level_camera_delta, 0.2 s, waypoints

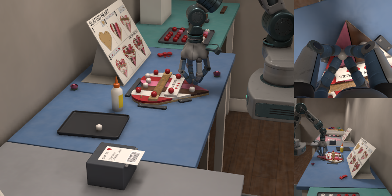R 177 732 1786, 0 100 0, -96 0 -27, 17, tips 0 -19 156, 18 0 157, 0 16 156, -17 0 156. Base. Camera 783, -1 41 91, 100 1 0

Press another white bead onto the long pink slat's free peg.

R500505500500500500485t500507497i488500494m500492496r512500494 B500500500
